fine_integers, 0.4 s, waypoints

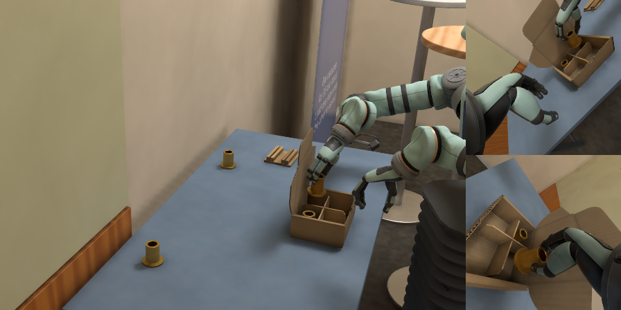R 512 29 117, 28 -6 -96, 66 74 14, 25, tips 12 21 104, 18 59 105, 4 57 105. L 422 271 173, 0 0 -100, -91 42 0, 39, tips 13 -14 104, 18 -65 105, 3 -65 105. Base. Camera 765 1458 832, -2 -91 -42, -100 0 4
51160,2935,11656,10390,26624,661,2523,1202,2055,10409,1827,5939,10529,352,5736,10455,42185,27150,17251,-16912,26438,-5,3865,1264,-1357,10424,1756,-6495,10549,312,-6469,10489,0,0,0

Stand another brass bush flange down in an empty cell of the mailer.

51448,2943,8846,10548,27063,506,1069,1296,3546,10013,1678,4799,10212,367,5363,10339,42168,27159,17252,-16909,26437,-3,3873,1254,-1388,10421,1752,-6535,10548,317,-6439,10481,-23,4,1
